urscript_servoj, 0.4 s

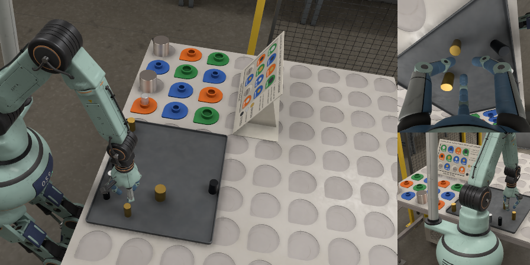R joints 5 27 126 3 19 -128, 367 -29 95, 0 1 -100, -51 86 1, 37, tips 0 -27 147, 23 13 147, -23 13 147. Torso joints 278. Base. Camera 643 -792 1292, -5 67 -74, 99 16 7
servoj([0.0788, 0.4668, 2.2069, 0.0571, 0.3319, -2.2360])
rq_move(188)
set_thumb([0.000, -0.027, 0.147])
set_index([0.023, 0.013, 0.147])
set_middle([-0.023, 0.013, 0.147])
set_torso([0.278])
set_base([0.000, 0.000, 0.0000])

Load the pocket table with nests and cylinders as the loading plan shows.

servoj([0.1430, 0.4986, 2.1837, 0.0625, 0.3207, -2.2971])
set_thumb([0.000, -0.027, 0.146])
set_middle([-0.024, 0.013, 0.146])
